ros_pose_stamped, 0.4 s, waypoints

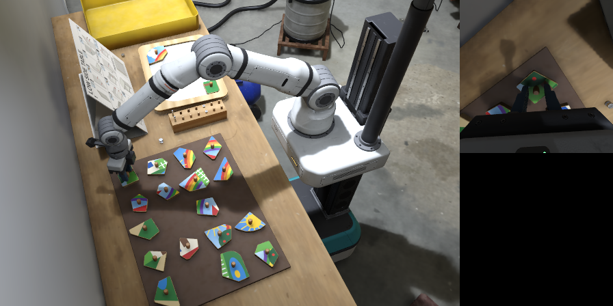R 717 -43 900, 0 0 -100, -47 -88 0, 30. Base. Camera 652 827 2078, -20 -56 -80, -94 34 -1
pose: {position: {x: 0.7174, y: -0.0430, z: 0.8998}, orientation: {x: -0.970, y: 0.243, z: 0.000, w: 0.000}}
gripper: {position: 0.0303}
base: {forward: 0.0000, left: 0.0000, turn_left: 0.000}

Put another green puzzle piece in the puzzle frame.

pose: {position: {x: 0.7166, y: -0.0427, z: 0.8997}, orientation: {x: -0.970, y: 0.243, z: 0.000, w: 0.004}}
gripper: {position: 0.0003}
